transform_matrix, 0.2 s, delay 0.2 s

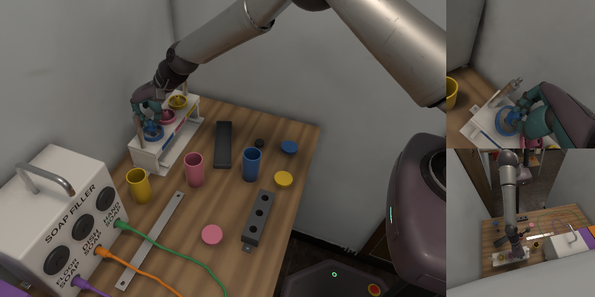R 751 -76 149, 0 0 -100, 98 18 0, 8, tips 15 33 124, 24 56 125, 7 57 126, -10 43 56, -22 42 51. Base. Camera 309 440 735, 27 -63 -73, -92 -39 0
matrix: -0.181 0.984 0.000 0.751 0.984 0.181 0.002 -0.076 0.002 0.000 -1.000 0.149; gripper: 0.008; thumb: 0.015 0.033 0.124; index: 0.024 0.056 0.125; middle: 0.007 0.057 0.126; ring: -0.010 0.043 0.056; little: -0.022 0.042 0.051
base: 0.000 0.000 0.000

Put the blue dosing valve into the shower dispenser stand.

matrix: -0.181 0.984 0.000 0.750 0.984 0.181 0.003 -0.075 0.003 0.000 -1.000 0.125; gripper: 0.000; thumb: 0.015 0.042 0.122; index: 0.023 0.052 0.123; middle: 0.006 0.051 0.123; ring: -0.010 0.042 0.056; little: -0.021 0.042 0.051
